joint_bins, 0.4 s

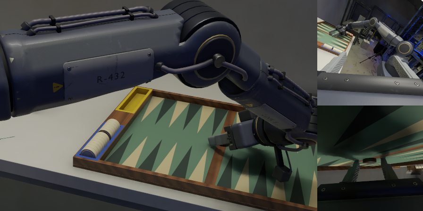R joints 51 70 -6 37 52 72 62, 572 -556 15, 62 53 -57, -65 76 0, 50. L joints 8 37 0 104 57 86 66, 403 49 273, -25 -97 -7, -88 20 43, 110. Torso joints 541. Camera -304 -487 481, 90 8 -42, 12 -99 8

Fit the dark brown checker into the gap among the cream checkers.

128 128 128 127 128 128 128 65 128 128 128 128 128 128 128 255 128
